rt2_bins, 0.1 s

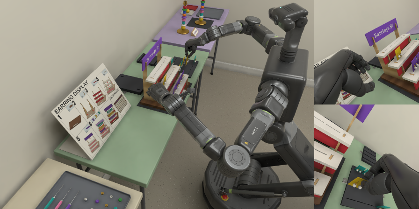R 554 -206 174, 17 1 -99, 98 -5 17, 0, tips 15 40 124, 16 52 126, 7 44 65, -10 40 58, -21 41 53. L 509 291 224, 30 -48 -82, -78 37 -50, 30, tips 15 -25 125, 21 -70 126, 4 -69 125, -13 -70 121, -28 -72 109. Base. Camera 106 1131 977, 34 -68 -66, -89 -45 0

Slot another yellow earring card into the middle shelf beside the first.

0 129 145 134 128 128 128 255 128 128 128 128 128 128 128 128 128 128 128 128 128 128 128 128 128 128 128 128 128 173 128 128 128 128 128 128 128 128 128 128 128 128 128 128 128 128 128 128
